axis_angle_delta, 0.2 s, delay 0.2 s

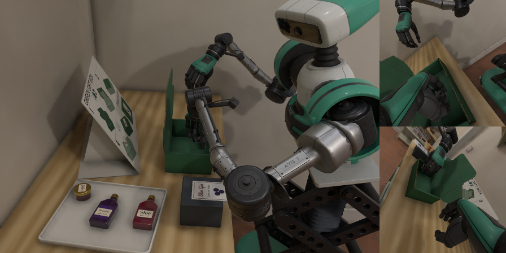R 424 -333 143, 27 0 -96, 49 86 14, 30, tips 15 25 124, 21 69 125, 4 70 125, -12 70 122, -28 72 109. L 401 -33 84, -5 7 -100, -1 100 7, 29, tips 15 -25 124, 21 -67 125, 4 -70 125, -12 -63 122, -28 -65 109. Base. Camera 432 921 671, 1 -87 -49, -100 -4 4

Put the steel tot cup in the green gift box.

right position: 0.0 0.0 0.0; gripper: 3.0; thumb: 0.0 0.0 0.0; index: 0.0 0.0 0.0; middle: 0.0 0.0 0.0; ring: 0.0 0.0 0.0; little: 0.0 0.0 0.0
left position: 0.0 -0.1 -5.6; rotation: -0.49 -0.54 -0.68 0.4; gripper: 1.3; thumb: 0.1 -1.3 -0.3; index: -0.1 0.6 -0.2; middle: 0.1 0.7 -0.2; little: 0.0 0.0 0.0
base: 0.0 0.0 0.0
